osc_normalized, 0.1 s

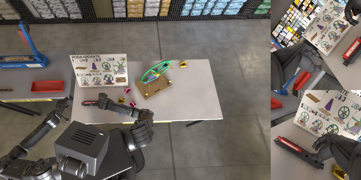R 454 -44 103, 2 30 -96, 94 -33 -8, 17, tips 12 24 105, 20 54 105, 6 54 105, -8 34 56, -18 33 50. L 497 179 161, 37 -10 -93, -78 51 -36, 28, tips 13 -19 104, 20 -59 105, 5 -60 105, -8 -34 55, -18 -32 50. Base. Camera 33 -164 1228, 33 -14 -93, -38 -93 1

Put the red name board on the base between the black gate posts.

[0.038, 0.105, -0.021, 0.010, -0.033, -0.005, 0.59, 0.000, 0.000, 0.000, 0.000, 0.000, 0.000, 0.000, 0.000, 0.000, 0.000, 0.000, 0.000, 0.000, 0.000, 0.000, 0.000, 0.000, 0.000, 0.000, 0.000, 0.000, 0.31, 0.000, 0.000, 0.000, 0.000, 0.000, 0.000, 0.000, 0.000, 0.000, 0.000, 0.000, 0.000, 0.000, 0.000, 0.000, 0.000, 0.000, 0.000]
